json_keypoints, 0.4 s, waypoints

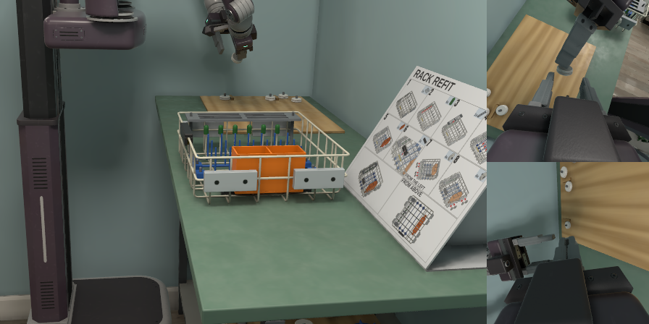R 441 24 197, 18 74 -65, 19 -67 -71, 6. L 414 71 205, 19 -67 -72, -97 -26 -1, 52. Base. Camera 95 -1830 459, 19 93 -31, 98 -18 4
{"right": {"points": [419.4, -64.7, 275.1, 438.1, 32.7, 206.3, 443.0, 15.0, 187.6]}, "left": {"points": [392.1, 150.6, 291.4, 379.4, 61.2, 204.5, 449.3, 80.0, 205.1]}, "base": [0.0, 0.0, 0.000]}

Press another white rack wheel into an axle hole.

{"right": {"points": [417.4, -64.0, 274.3, 435.6, 32.7, 204.9, 439.4, 19.5, 190.3]}, "left": {"points": [391.6, 150.2, 290.1, 379.1, 60.8, 203.2, 449.0, 79.7, 203.8]}, "base": [0.0, -0.1, 0.000]}
